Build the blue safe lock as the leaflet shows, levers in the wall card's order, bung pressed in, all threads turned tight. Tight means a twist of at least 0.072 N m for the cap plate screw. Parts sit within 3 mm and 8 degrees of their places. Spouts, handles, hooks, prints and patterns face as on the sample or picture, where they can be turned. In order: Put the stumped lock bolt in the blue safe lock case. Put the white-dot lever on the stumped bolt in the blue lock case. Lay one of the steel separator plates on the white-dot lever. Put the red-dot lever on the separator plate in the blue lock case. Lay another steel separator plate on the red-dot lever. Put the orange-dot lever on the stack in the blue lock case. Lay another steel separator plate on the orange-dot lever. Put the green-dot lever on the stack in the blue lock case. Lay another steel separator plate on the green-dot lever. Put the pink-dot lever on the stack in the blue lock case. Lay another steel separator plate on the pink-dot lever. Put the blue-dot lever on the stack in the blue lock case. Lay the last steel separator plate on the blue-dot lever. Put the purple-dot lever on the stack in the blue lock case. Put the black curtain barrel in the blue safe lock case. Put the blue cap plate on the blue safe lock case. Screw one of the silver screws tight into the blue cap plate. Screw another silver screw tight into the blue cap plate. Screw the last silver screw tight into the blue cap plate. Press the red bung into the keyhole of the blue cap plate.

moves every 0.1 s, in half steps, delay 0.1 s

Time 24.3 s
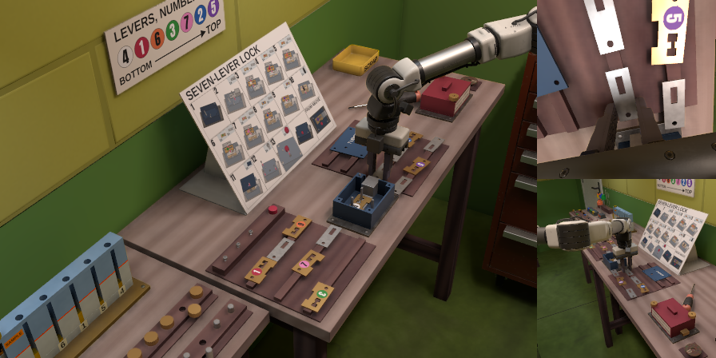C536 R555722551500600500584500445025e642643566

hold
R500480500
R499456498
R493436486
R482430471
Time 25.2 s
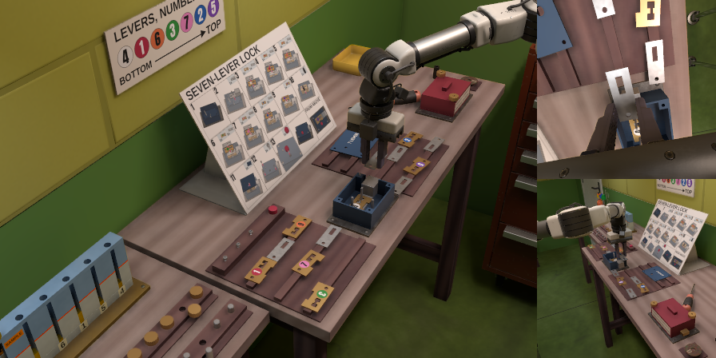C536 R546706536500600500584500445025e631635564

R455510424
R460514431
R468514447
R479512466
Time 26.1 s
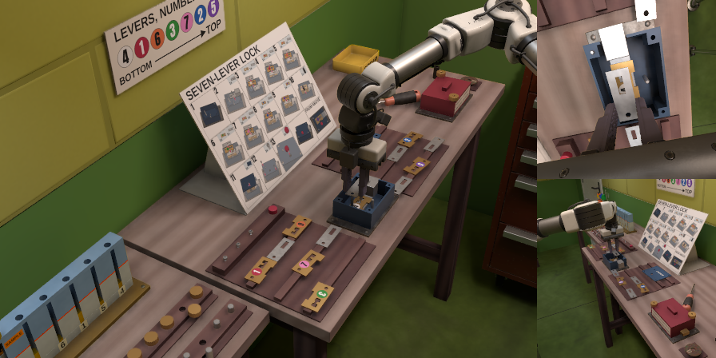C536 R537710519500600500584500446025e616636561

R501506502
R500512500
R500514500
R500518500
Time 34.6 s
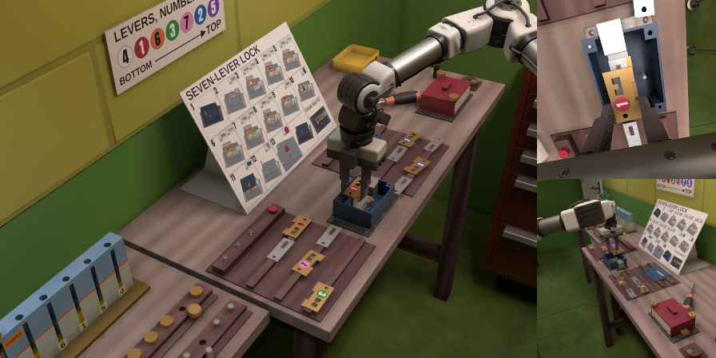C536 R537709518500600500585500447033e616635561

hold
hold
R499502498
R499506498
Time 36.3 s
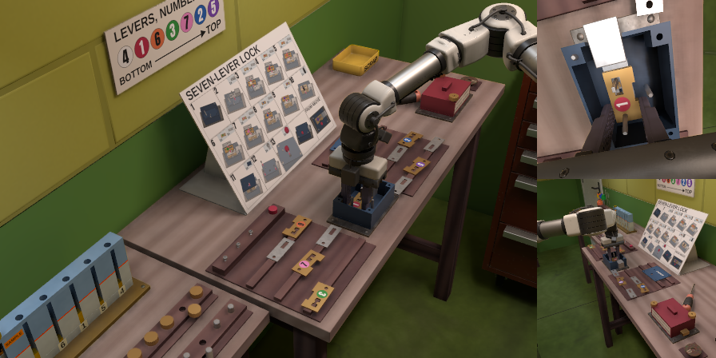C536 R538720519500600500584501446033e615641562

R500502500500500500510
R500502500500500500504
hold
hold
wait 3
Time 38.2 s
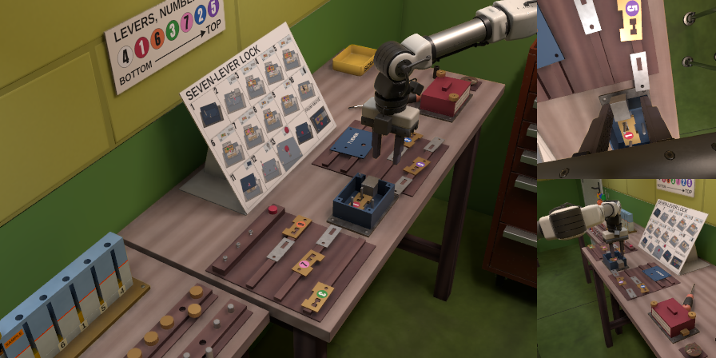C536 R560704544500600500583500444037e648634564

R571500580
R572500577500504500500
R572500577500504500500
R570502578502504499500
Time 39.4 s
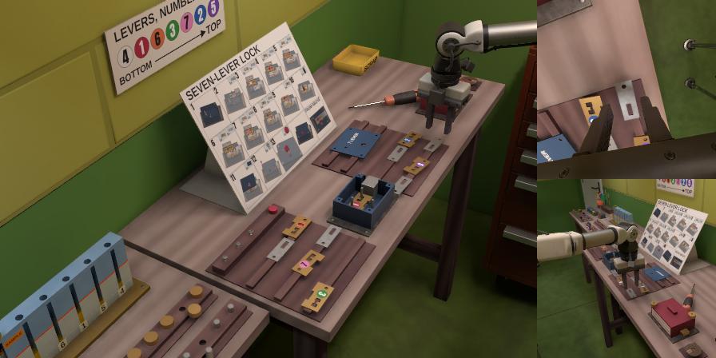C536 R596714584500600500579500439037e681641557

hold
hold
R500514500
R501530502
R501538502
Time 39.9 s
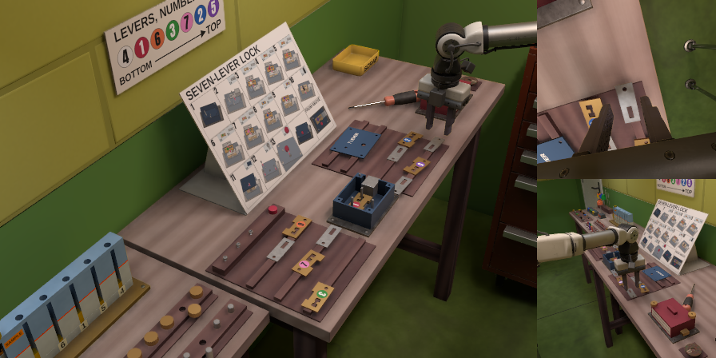C536 R595714584500600500579500439037e681642557

R500536500
R500526500
R500516500
hold
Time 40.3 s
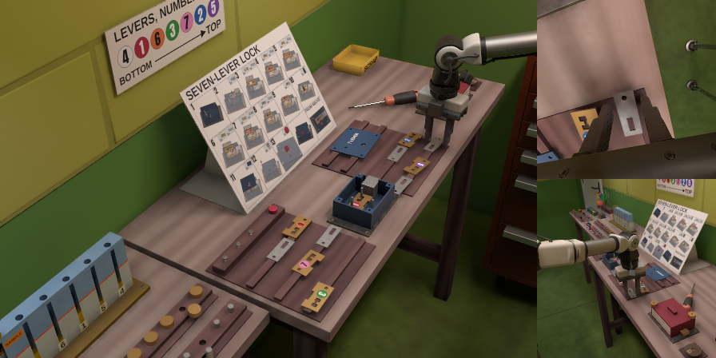C536 R596722584500600500579500439037e681646558

R500502500
hold
hold
R500498500500500500463
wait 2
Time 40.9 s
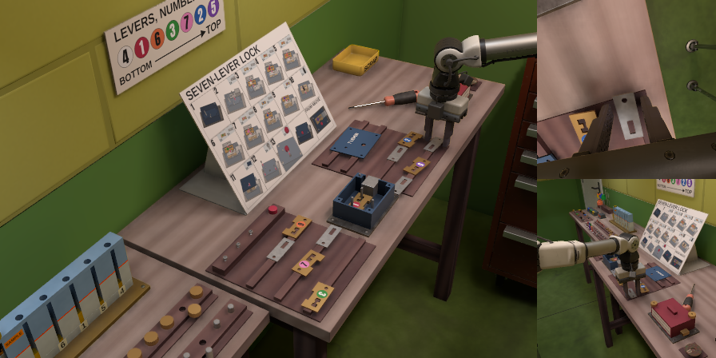C536 R596722584500600500579500439037e681646558

hold
hold
hold
hold
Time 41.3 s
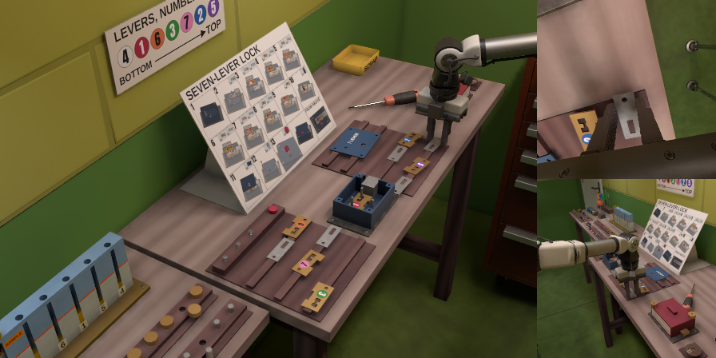C536 R596722584500600500579500439025e681646558

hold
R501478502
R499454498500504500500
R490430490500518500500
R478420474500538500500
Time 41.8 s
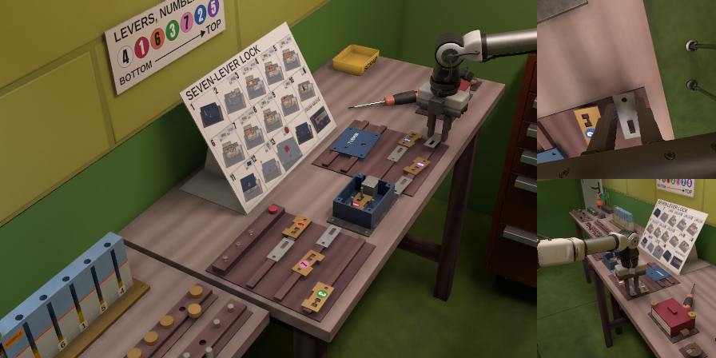C536 R596718584500600500579500438025e681643557

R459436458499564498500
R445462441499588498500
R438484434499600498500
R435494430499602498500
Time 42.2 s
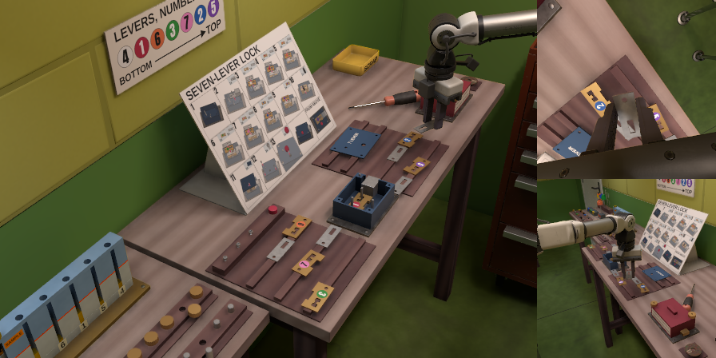C536 R588705576500600500545500411026e676634558

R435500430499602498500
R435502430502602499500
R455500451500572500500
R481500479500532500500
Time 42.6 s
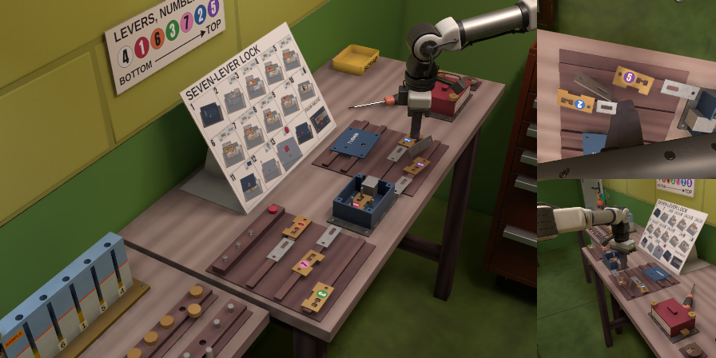C536 R573704559501600501467501406000e661626560

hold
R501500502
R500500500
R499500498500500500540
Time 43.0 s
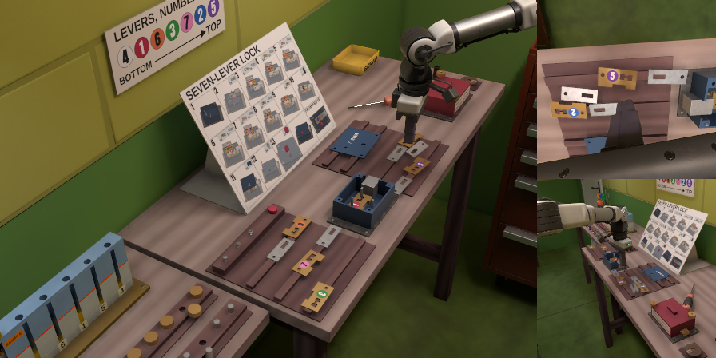C536 R572704558501600500461501408000e660626560

R500500500500500500540
R500500500500500500540
R501500502500500500540
R500500500500500500540
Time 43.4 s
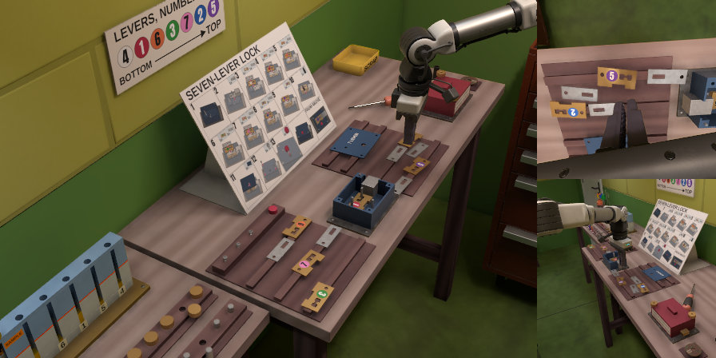C536 R572704558500600500461501408019e660626560

R500500500500500500530
hold
hold
hold
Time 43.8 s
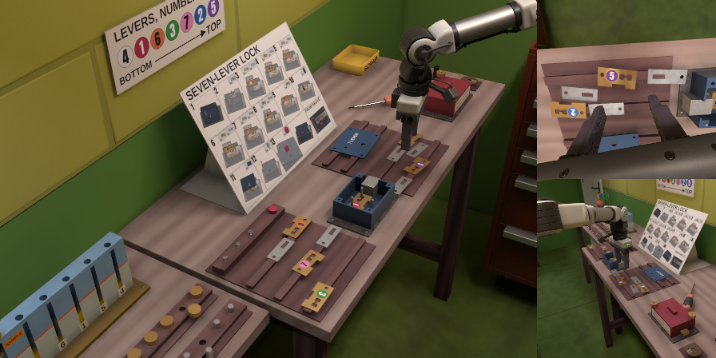C536 R572704558500600500461500408056e660626560

hold
R507508514500506500521
R516516530500512500500
R526526545500520500500
R531532556500528500500
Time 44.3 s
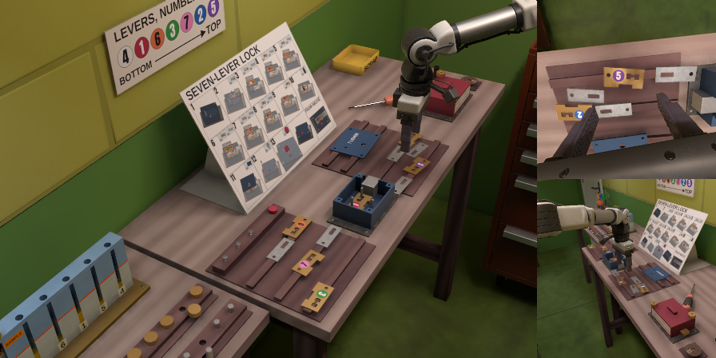C536 R574706562500600500455500411077e661626560

R535536561500534500500
R533534562500534500500
R527528550500524500500
R519520535500514500500
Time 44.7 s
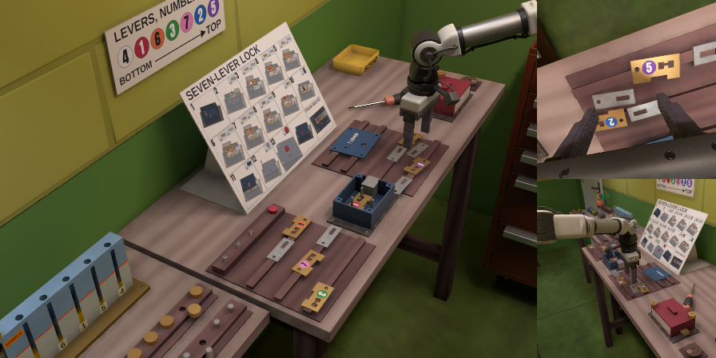C536 R581714576500600500435500424077e667631560

R510510518
hold
hold
hold
R500500500
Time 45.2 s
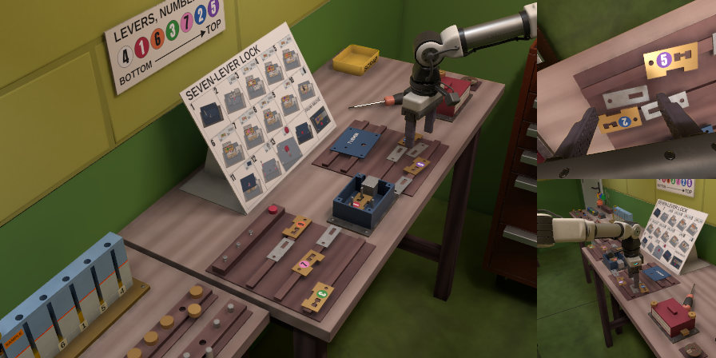C536 R583716578500600500433500426077e668632560

R500502500
R500514500
R500528500
R500536500
R500534500
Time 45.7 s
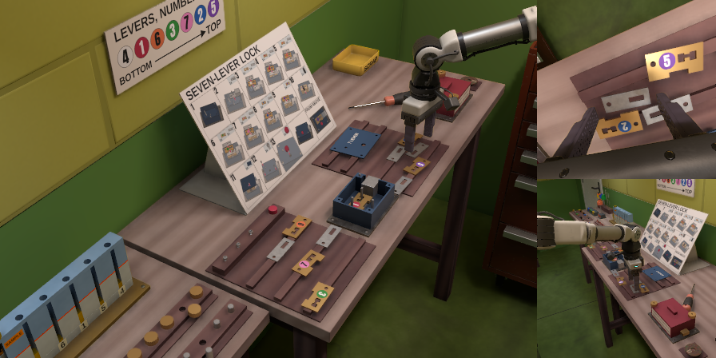C536 R583719578500600500433500425077e667633560

R502524499
R500514500
hold
R500502500
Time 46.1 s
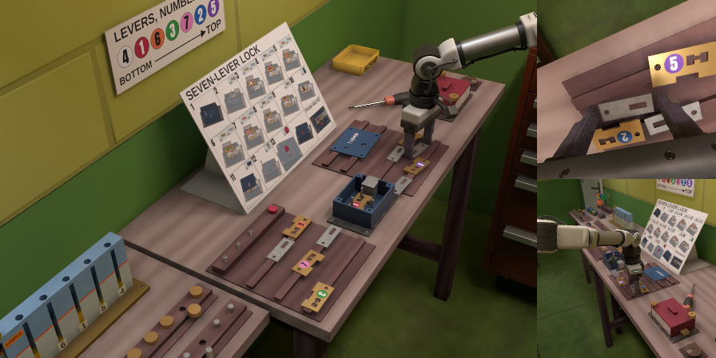C536 R583724578500600500433500425077e667636561

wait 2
R500502500500502500460
R500502500500502500460
R502502499500500500460
hold
R502502499500500500460
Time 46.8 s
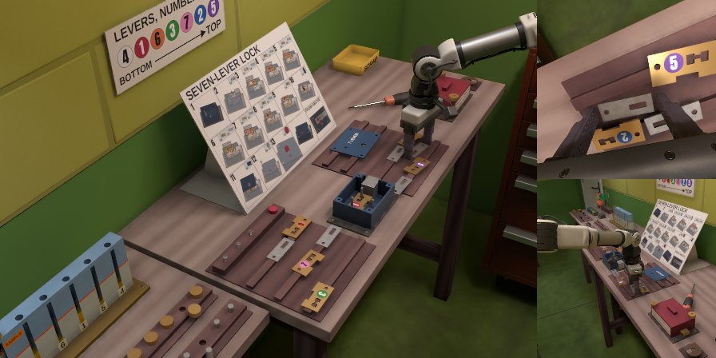C536 R583724578500600501433501426068e667636561

R500502500500500500490
R500502500500500500490
R500502500500500500490
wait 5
R502500499
R502496499
R502486499500498500500
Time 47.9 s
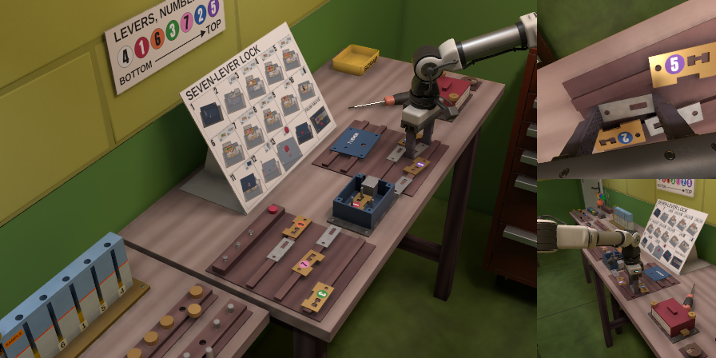C536 R583724578500600501433501426067e667635561

R504476499498496501500
R518472498498488501500
R530474494497480499500
R536496492497480499500
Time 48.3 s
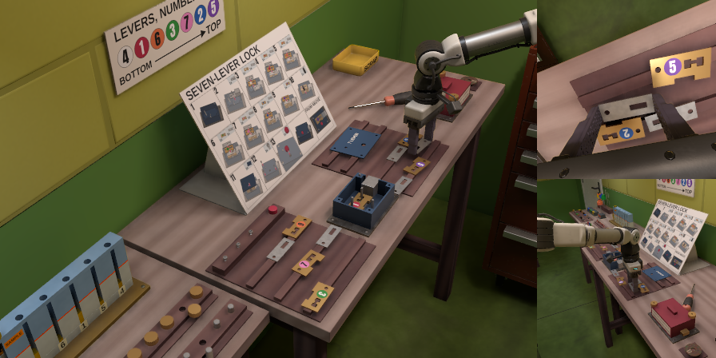C536 R585720578500600500436500423067e669634560

R532518493497486499500
R519524496500492500500
R507518500
hold
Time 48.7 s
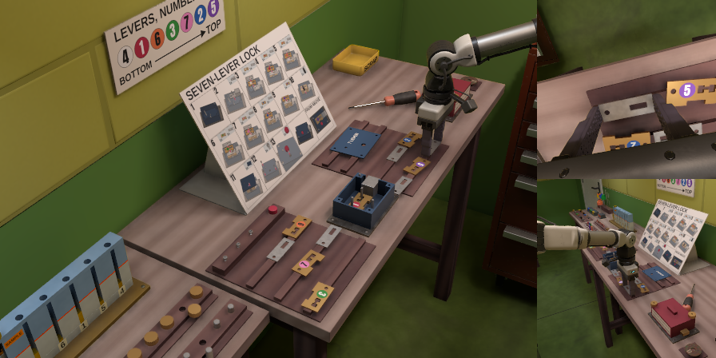C536 R591722576501600499445499416067e675634558

hold
R500500500500500500500
hold
hold
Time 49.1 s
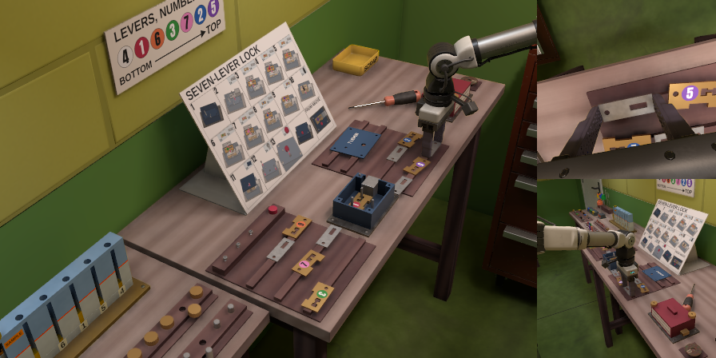C536 R591722576501600500446500416067e675634558

hold
R498502501500500500510
R498502501500500500507
hold
R500500500
hold
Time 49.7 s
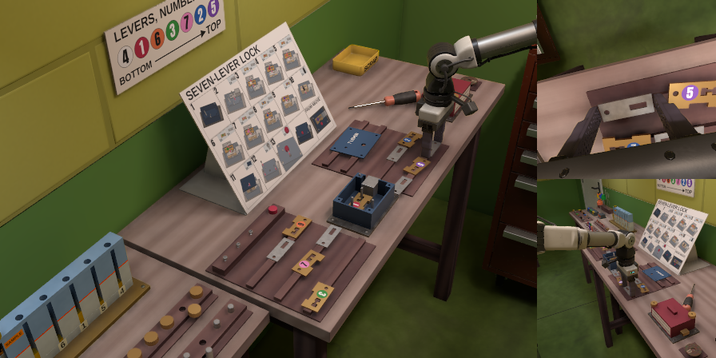C536 R591722576501600500446500416077e674634558

hold
hold
hold
R500484500497502499500
R500470500497508499500
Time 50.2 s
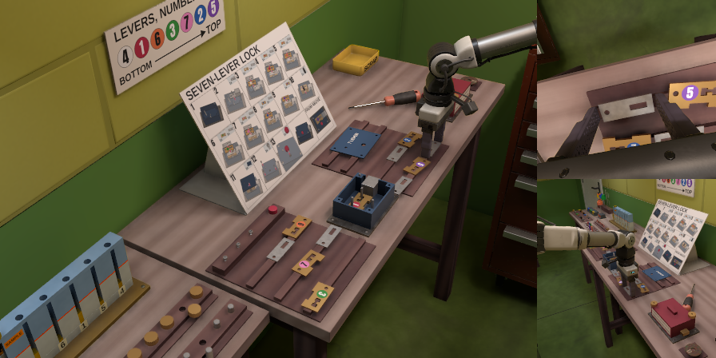C536 R591722576501600500446500416074e675634558

R501470502500534500500
R503482501500564500500
R501488502502584499500
R499490503502590499500
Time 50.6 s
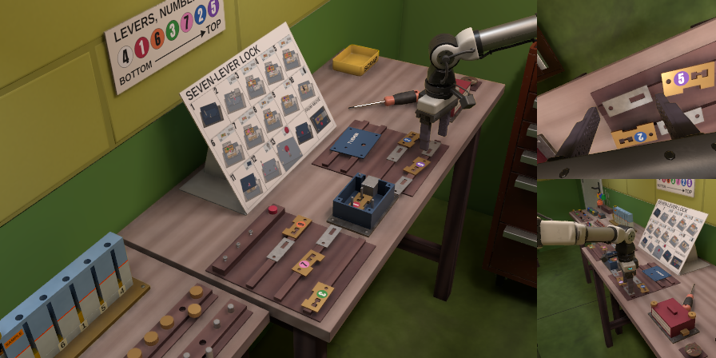C536 R591717577500600499427499432074e675630557

R501492504502590499500e504502499
R505492507499590498500e510514500
R506494508499590498500e504504499
R504496509501590497500
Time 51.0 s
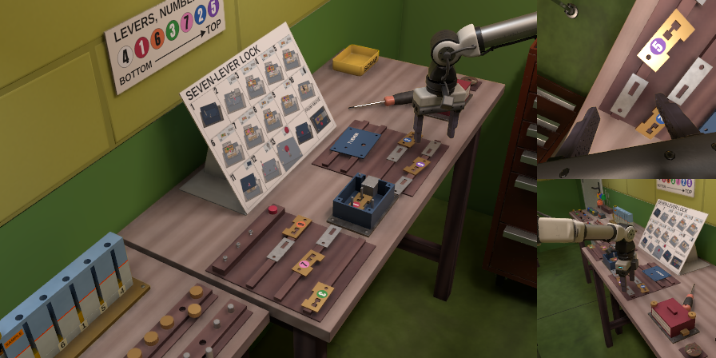C536 R592715578500600499400500498074e676629556

R504498509501584497500
R506498508502574499500e506514501
R503500505500544500500e514526503
R501502502500516500500
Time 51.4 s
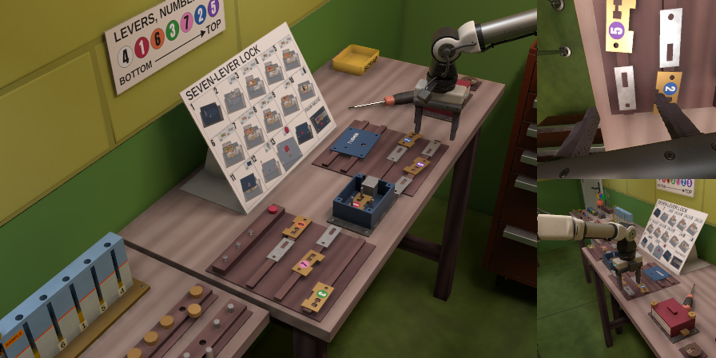C536 R593714579500600500415500552074e676630556

hold
R500500500500500500500
R500500500500500500464
R500508500
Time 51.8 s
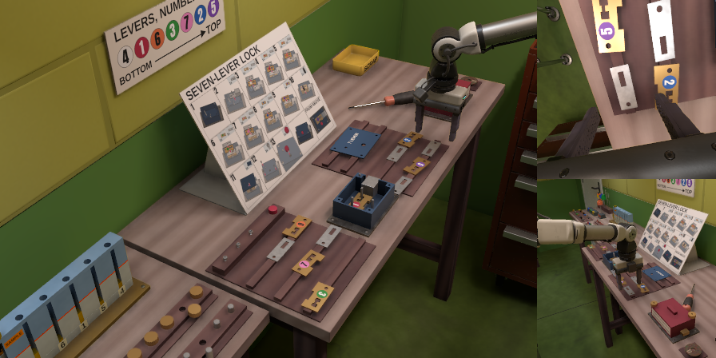C536 R593714580500600500416500555074e676630556

R500518500
R501528502
R501530502
R498524501
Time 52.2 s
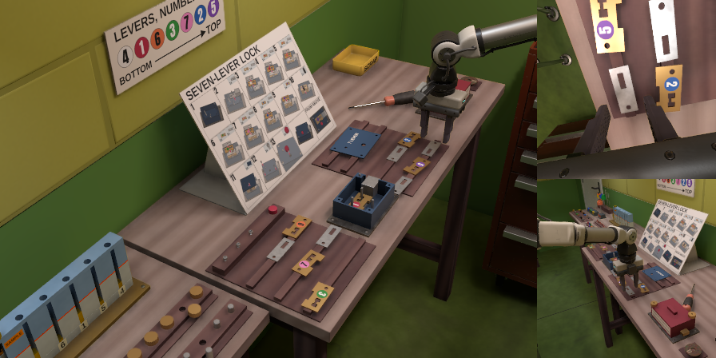C536 R593718580501600500416501554038e676632557

R498516501
R500510500
R500508500
hold
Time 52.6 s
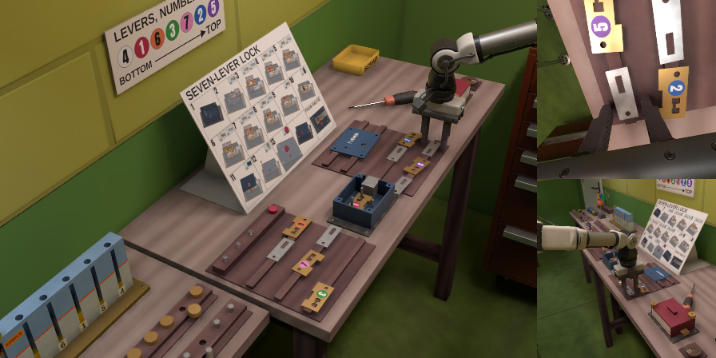C536 R593721580500600500416500554038e675634558

hold
hold
R500500500500500500462
hold
hold
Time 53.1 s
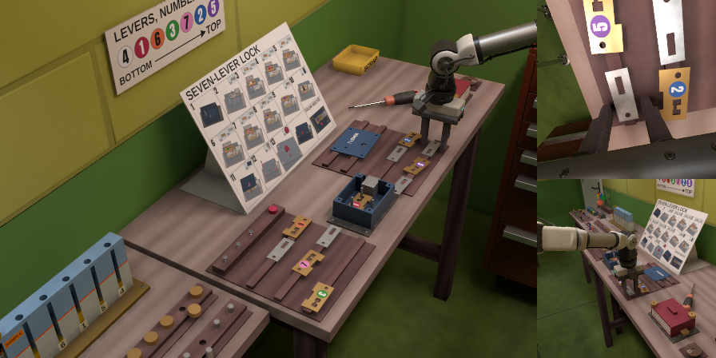C536 R593722580500600500416500554034e675634558

hold
hold
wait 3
R500478500
R499456498500498500500
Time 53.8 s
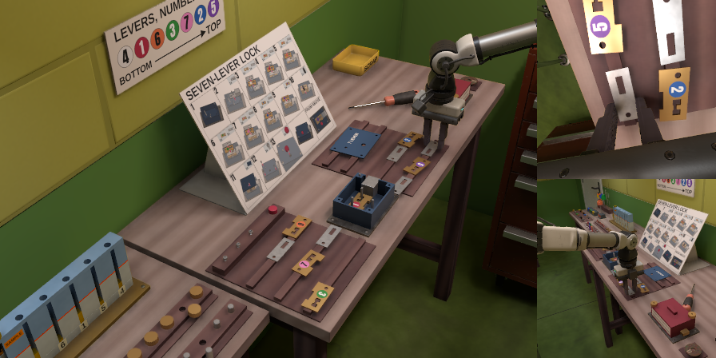C536 R593722580500600500416501554025e675633558

R489432488500480500500
R478422474498458501500
R462436458500430500500
R448462446500408500500
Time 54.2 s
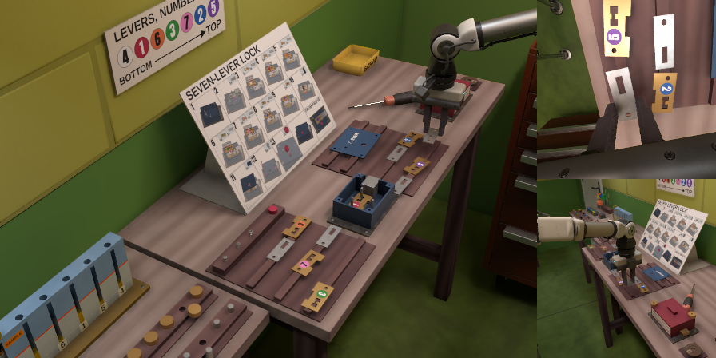C536 R590709577500600500409500542025e675628556

R441484439500398500500
R440496437498398501500e458526524
R440500437498398501500e451526524
R439500435498398501500
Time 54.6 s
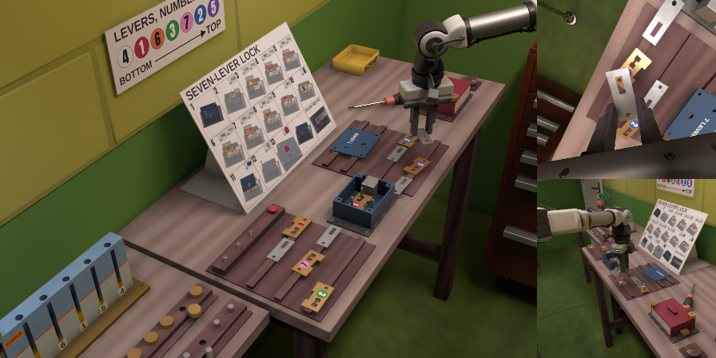C536 R579704565501600500404501473025e668629559

R439500435499396503500
R439502435499396503500
R440500437499398503500
R440500437500398500500
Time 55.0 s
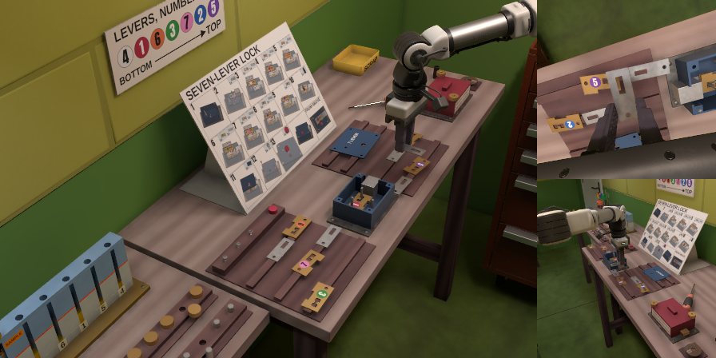C536 R566705551500600500448500415025e655633563

R439500435500398500500
R437500436498396501500
R440502437498396501500
R440504437499398503500
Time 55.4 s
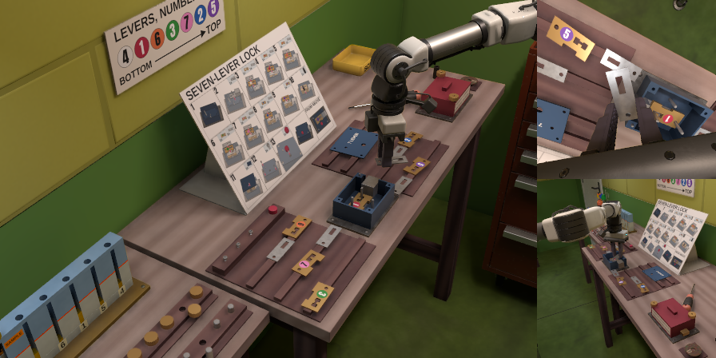C536 R552705536500600500529500404025e635637565

R439512435499406503500
R441520439498418501500
R455524451500446500500
R470520470501474502500
